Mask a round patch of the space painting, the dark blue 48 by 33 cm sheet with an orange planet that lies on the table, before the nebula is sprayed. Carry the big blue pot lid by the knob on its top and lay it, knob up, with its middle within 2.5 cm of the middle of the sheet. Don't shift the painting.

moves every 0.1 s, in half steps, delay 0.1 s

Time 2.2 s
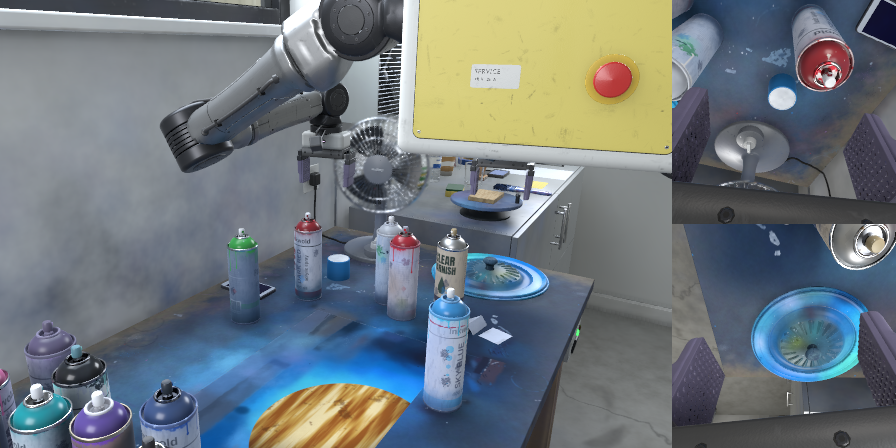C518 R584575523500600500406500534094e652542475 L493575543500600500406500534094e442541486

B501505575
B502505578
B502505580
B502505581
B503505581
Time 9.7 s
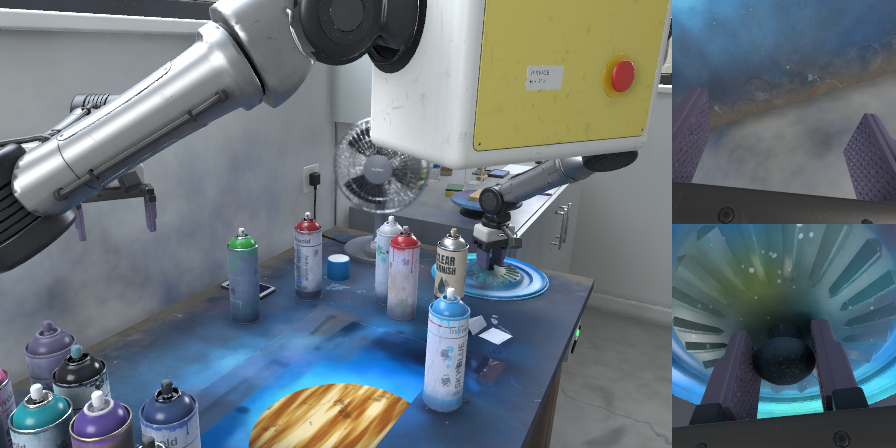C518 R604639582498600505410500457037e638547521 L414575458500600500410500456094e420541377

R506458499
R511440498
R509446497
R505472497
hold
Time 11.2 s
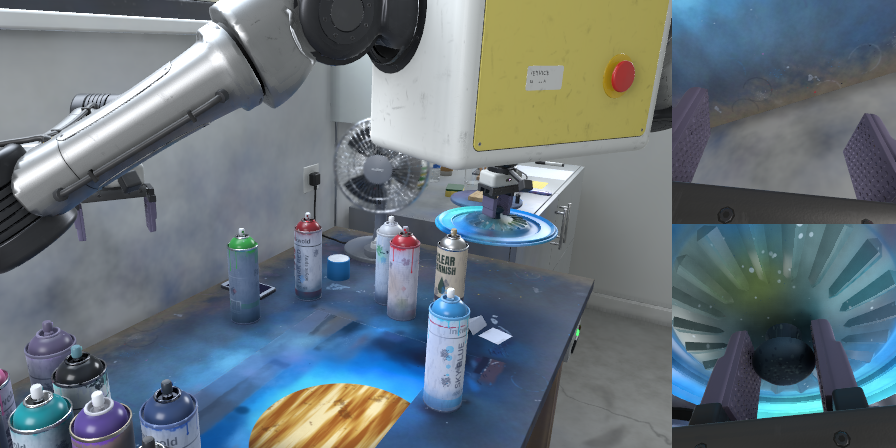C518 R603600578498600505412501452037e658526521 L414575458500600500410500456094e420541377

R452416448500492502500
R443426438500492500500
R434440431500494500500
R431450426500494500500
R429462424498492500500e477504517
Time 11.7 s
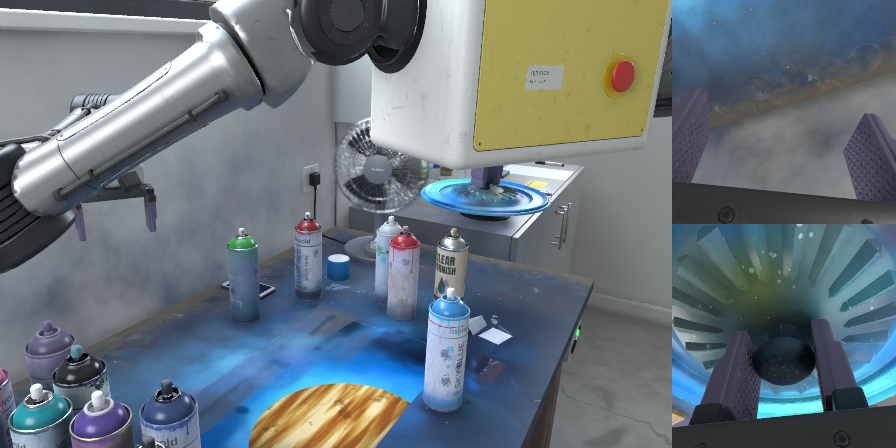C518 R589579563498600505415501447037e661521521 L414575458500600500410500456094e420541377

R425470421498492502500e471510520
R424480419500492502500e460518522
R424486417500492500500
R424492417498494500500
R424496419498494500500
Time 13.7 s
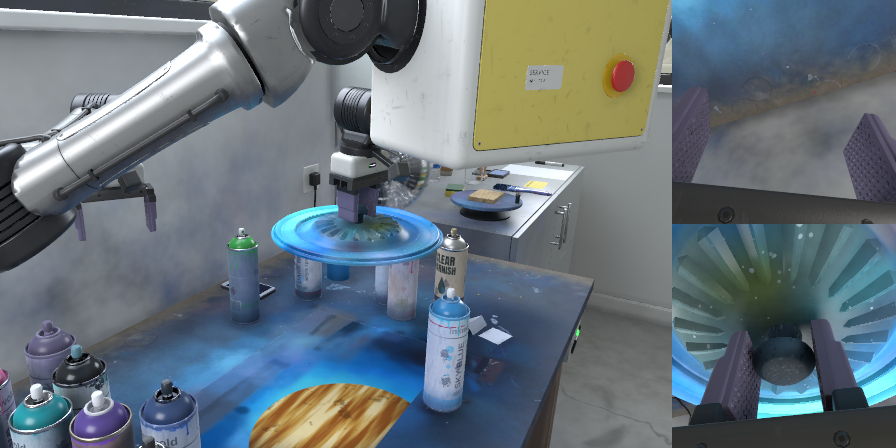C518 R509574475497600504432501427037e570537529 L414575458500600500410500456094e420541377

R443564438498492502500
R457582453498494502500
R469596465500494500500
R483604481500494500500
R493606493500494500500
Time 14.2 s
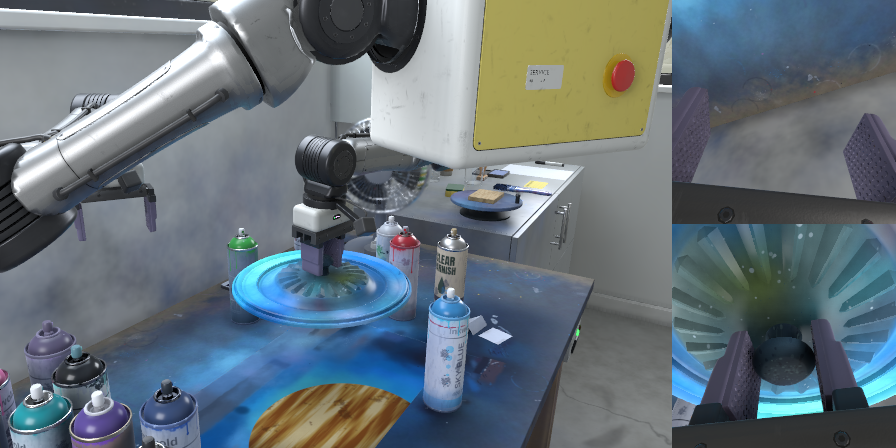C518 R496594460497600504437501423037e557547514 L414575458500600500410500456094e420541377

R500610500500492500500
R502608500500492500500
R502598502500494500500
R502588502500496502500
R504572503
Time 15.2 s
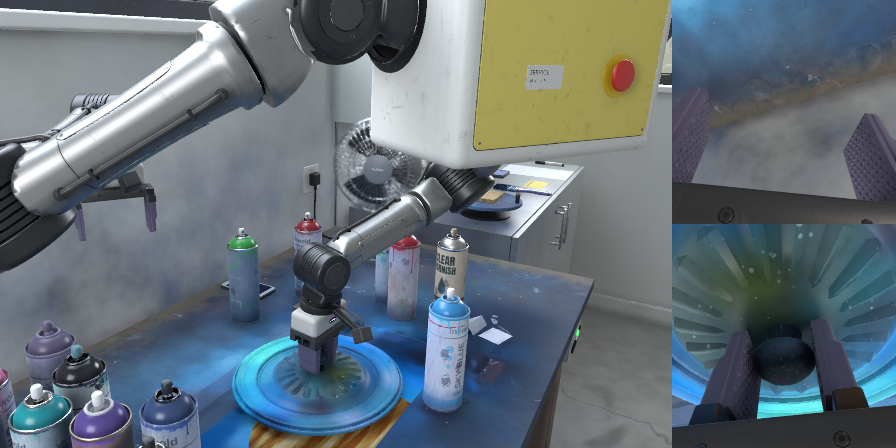C518 R494636458496600503443500418037e560562500 L414575458500600500410500456094e420541377

hold
hold
hold
R500504502500500500528
R500508502
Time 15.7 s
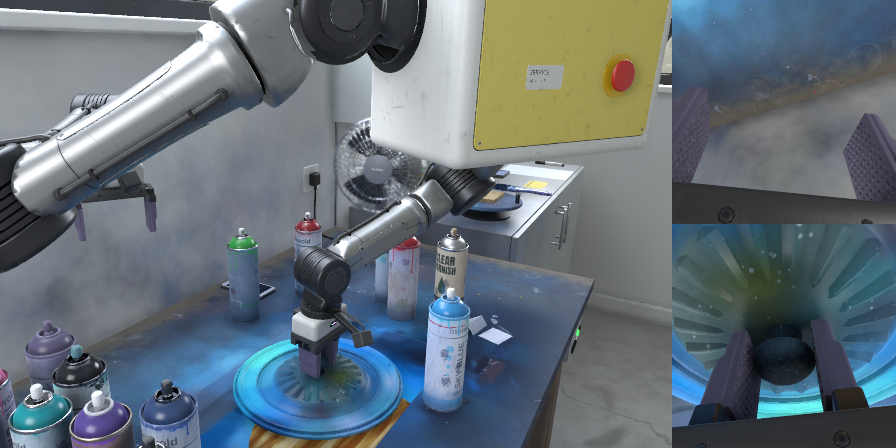C518 R495638458496600503443500418037e560563499 L414575458500600500410500456094e420541377

R500506500e496498499
R500504498e496498501
R500502500
hold
hold
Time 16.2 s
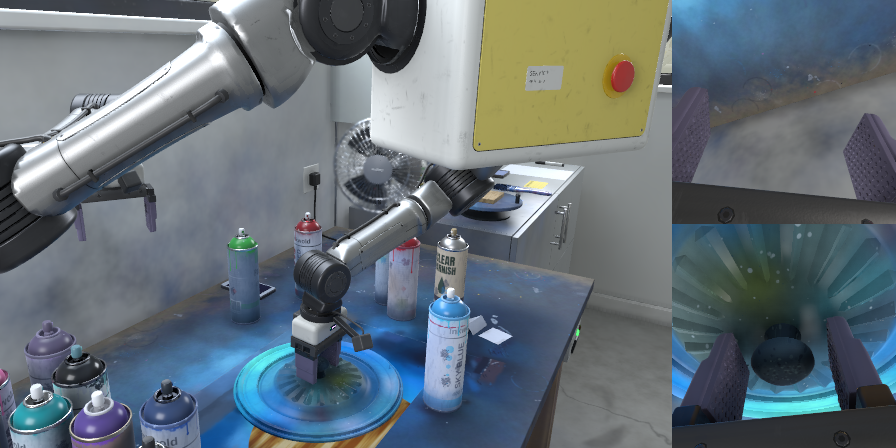C518 R495639458496600503443500418060e560563499 L414575458500600500410500456094e420541377

hold
R500490500
R500474500
R500446502
R502424500
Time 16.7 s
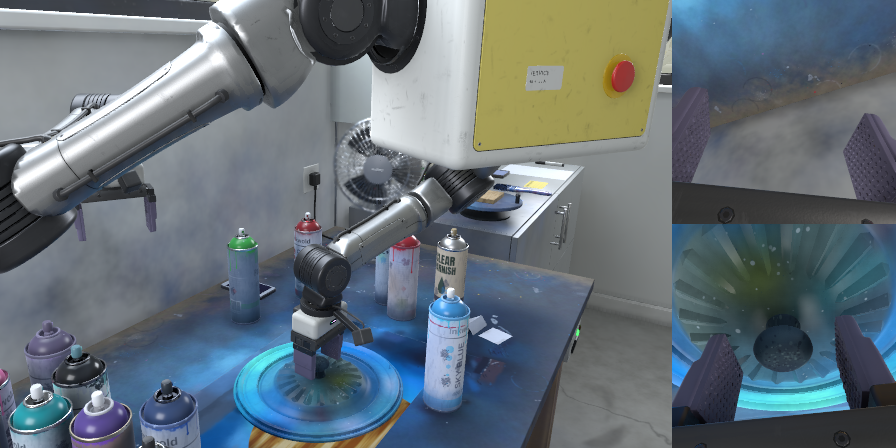C518 R495635458496600503443500418065e560562500 L414575458500600500410500456094e420541377

R509412493e499472534
R516412486e497472532
R523422483e500478524
R525442482e503488517
R516470488
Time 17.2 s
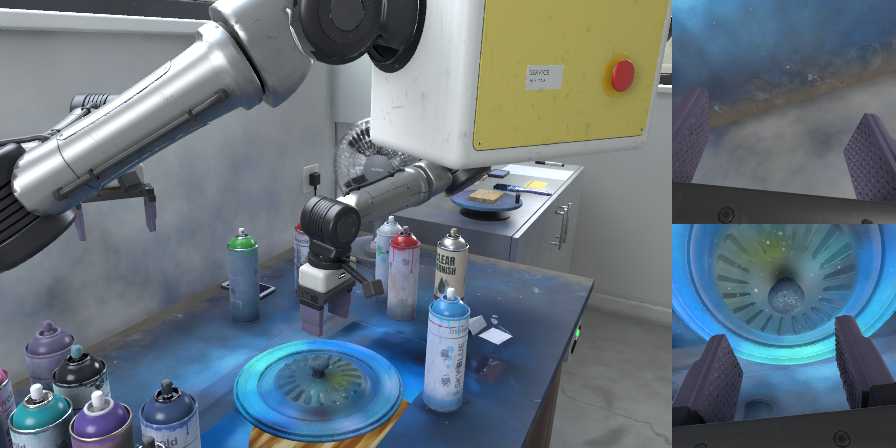C518 R499613456496600503443500418065e561556508 L414575458500600500410500456094e420541377

hold
hold
hold
R500500498
hold
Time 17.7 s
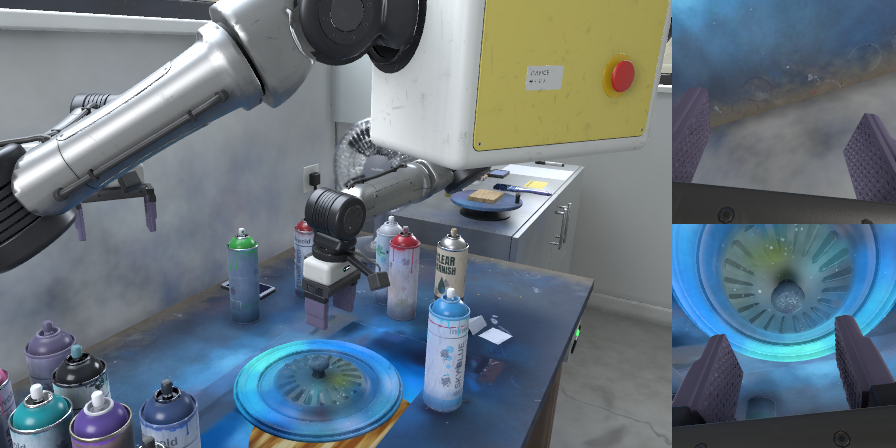C518 R500611455496600503443500418065e561555509 L414575458500600500410500456094e420541377

hold
hold
hold
hold
hold
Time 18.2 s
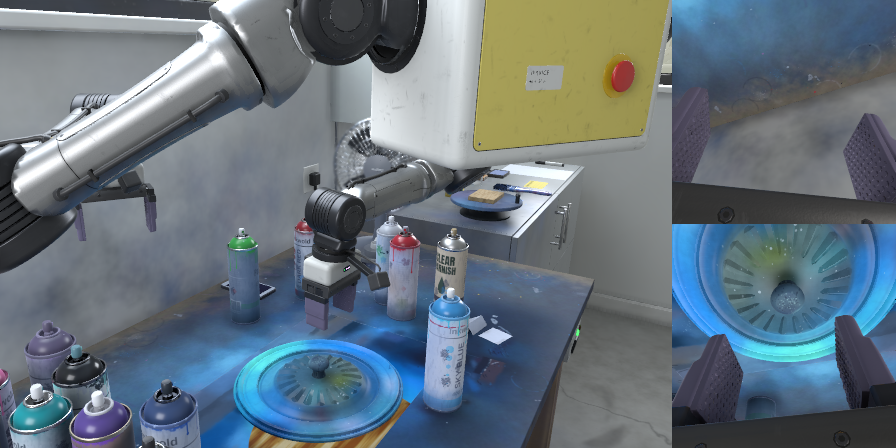C518 R500611455496600503443500418065e561555509 L414575458500600500410500456094e420541377

done
